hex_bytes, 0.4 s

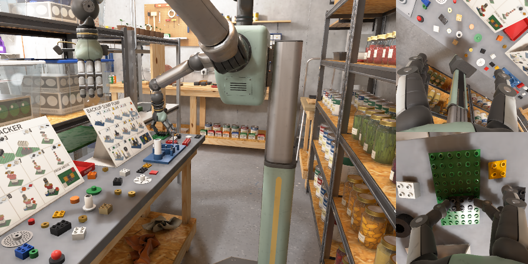R -224 473 1797, 7 98 20, 96 -1 -28, 41, tips 0 -30 144, 23 81 144, 0 28 146, -23 81 144. L -325 105 915, 0 100 1, -30 -1 95, 126, tips 0 76 145, 23 -74 147, 0 -74 147, -23 -74 147. Base. Camera 502, 0 25 97, 100 -1 0

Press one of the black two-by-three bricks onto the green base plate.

80380982D800800800CC08008008008008008008008008008008008008077FC804800800800000800800800800800800800800800800800800800800800
